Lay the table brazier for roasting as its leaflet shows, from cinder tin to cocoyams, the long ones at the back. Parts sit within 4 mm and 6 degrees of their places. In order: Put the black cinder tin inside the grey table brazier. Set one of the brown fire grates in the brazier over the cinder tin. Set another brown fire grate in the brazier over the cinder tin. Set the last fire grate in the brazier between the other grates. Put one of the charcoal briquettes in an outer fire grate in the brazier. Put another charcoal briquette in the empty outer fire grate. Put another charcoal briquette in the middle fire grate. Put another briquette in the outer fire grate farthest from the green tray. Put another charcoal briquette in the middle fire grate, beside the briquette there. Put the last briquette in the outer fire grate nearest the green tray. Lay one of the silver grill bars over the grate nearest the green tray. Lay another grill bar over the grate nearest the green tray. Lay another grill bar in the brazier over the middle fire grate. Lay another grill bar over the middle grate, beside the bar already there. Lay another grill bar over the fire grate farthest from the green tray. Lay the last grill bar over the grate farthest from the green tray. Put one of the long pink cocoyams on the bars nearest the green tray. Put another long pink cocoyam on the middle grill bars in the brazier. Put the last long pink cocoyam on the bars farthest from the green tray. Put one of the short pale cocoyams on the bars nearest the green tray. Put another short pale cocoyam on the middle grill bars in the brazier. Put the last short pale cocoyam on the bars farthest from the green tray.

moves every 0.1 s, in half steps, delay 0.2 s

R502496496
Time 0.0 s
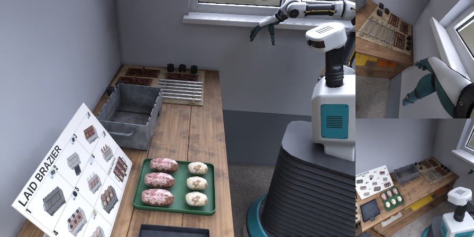C535 R621624616500600500412500547096t515488623i521606624m504606625r487607622l472604602e715575568

hold
Ri501500500r500489501l500498501
Ri502500500m501500500r500458494l502476507
Ri502500500m502500500r502437467l506446496
R499496497m502500500r503450448l507439468
Rr502478457l505462455
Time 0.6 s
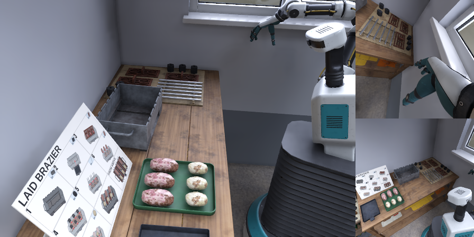C535 R621624616500600500412500547096t515488623i523605624m505606625r488561613l474576609e715575568

Rl501489465
Rl500501487
Rr500500498l501500496
Rr500500498l501500498 B500501500
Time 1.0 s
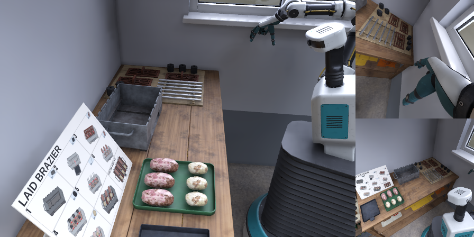C535 R621624616500600500412500547096t515488623i523606624m506606625r490540570l478538563e715575568

Rr500500498 B499505500
Rr500500498 B498510501
Rl500501499 B496515501
B495520501
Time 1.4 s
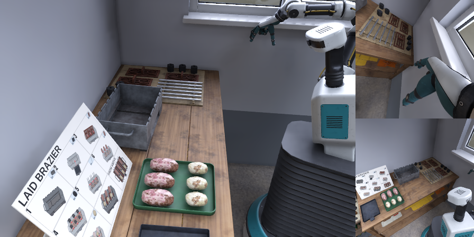C535 R620624614500600499412500547096t515488623i523606624m506606625r490539568l479538561e714575566

Rr500501499l500501499 B494526501
B494531501
B493535502
B491538502
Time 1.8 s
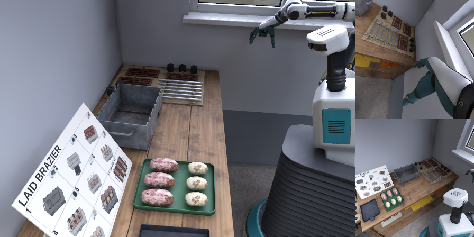C535 R617624602500600500411500546096t515488623i523606624m506606625r490540566l479539560e711575556

B490543502
B489548502
B489552503
B488554503
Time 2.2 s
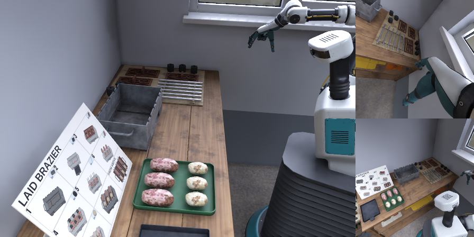C535 R612624586500600500411500546096t515488623i523606624m506606625r490540566l479539560e706575539

B487559503
B486562503
B485565504
B485566504
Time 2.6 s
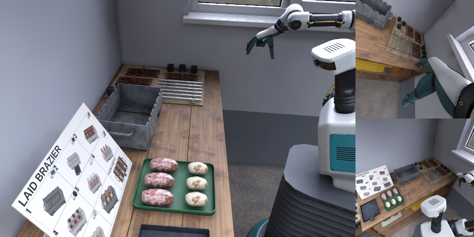C535 R604624562500600500411500545096t515488623i523606624m506606625r490540566l479539560e699575516

B485570504
B485571503
B484573503
B483573504
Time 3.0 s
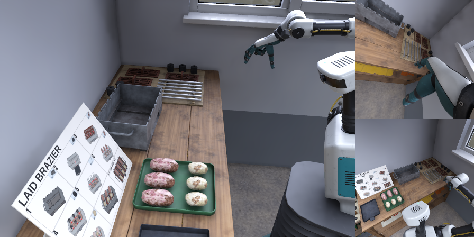C535 R596624533500600500410500544096t515488623i523606624m506606625r490540566l479539560e691575488

B483575504
B483575504
B483576504
B483576504
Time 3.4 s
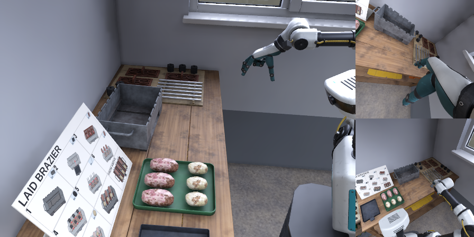C535 R587624501500600500410500543096t515488623i523606624m506606625r490540566l479539560e683575458

B483575504
B483575504
B484573504
B484571503
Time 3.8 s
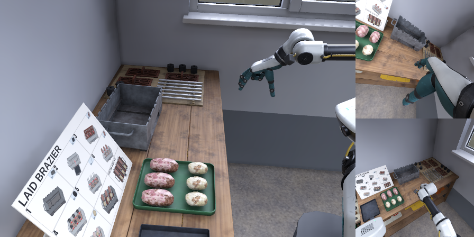C535 R579624470500600500409500542096t515488623i523606624m506606625r490540566l479539560e675575427

B485569503
B485568503
B486564504
B486561503
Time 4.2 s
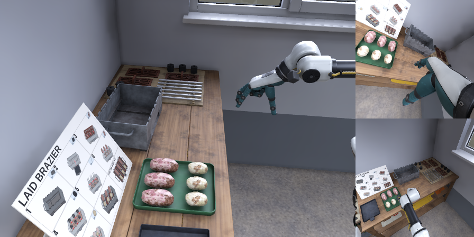C535 R571624440500600500409500541096t515488623i523606624m506606625r490540566l479539560e668575398

B487558503
B487556503
B488552503
B489547502
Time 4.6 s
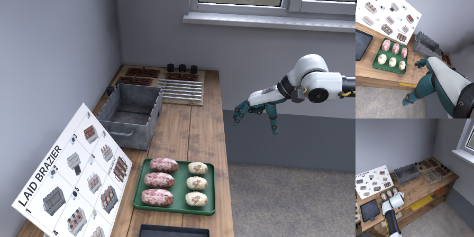C535 R564624412500600500408500540096t515488623i523606624m506606625r490540566l479539560e662575374

B491543502
B492539502
B492535502
B493531502
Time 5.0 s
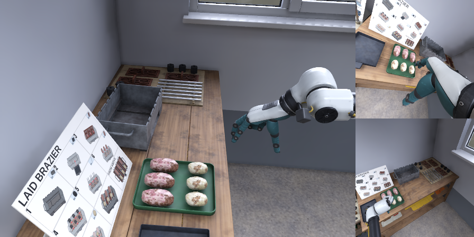C535 R560624394500600500408500540096t515488623i523606624m506606625r490540566l479539560e658576356

B494526501
B496520501
B497515501
B498510501
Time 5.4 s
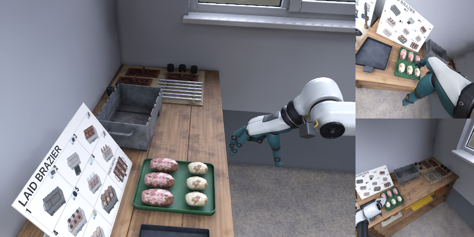C535 R557624383500600500408500539096t515488623i523606624m506606625r490540566l479539560e655575345

hold
hold
hold
hold
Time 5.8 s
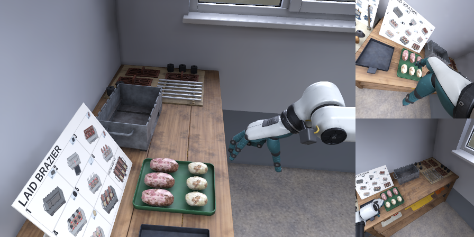C535 R557624382500600500408500539096t515488623i523606624m506606625r490540566l479539560e655576342

hold
hold
R502490496
R505476498e507486505
